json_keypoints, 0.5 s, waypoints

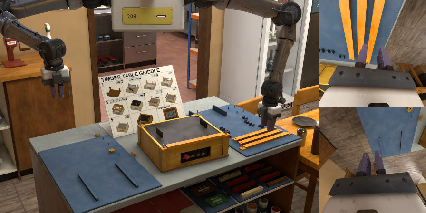R 340 -339 331, 0 0 -100, -41 91 0, 15. L 120 542 94, 0 0 -100, 87 50 0, 28. Base. Camera 1704 32 846, -92 1 -38, 1 100 0
{"right": {"points": [340.2, -338.6, 451.1, 347.3, -354.5, 331.1, 333.1, -322.5, 331.2]}, "left": {"points": [119.1, 542.0, 214.2, 140.5, 553.6, 94.2, 98.8, 529.9, 94.1]}, "base": [0.0, 0.0, 0.000]}

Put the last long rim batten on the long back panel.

{"right": {"points": [340.3, -338.7, 451.3, 347.5, -354.6, 331.3, 333.3, -322.7, 331.3]}, "left": {"points": [116.8, 546.3, 141.9, 137.1, 558.6, 21.9, 95.6, 534.7, 21.9]}, "base": [-0.1, 0.0, 0.000]}
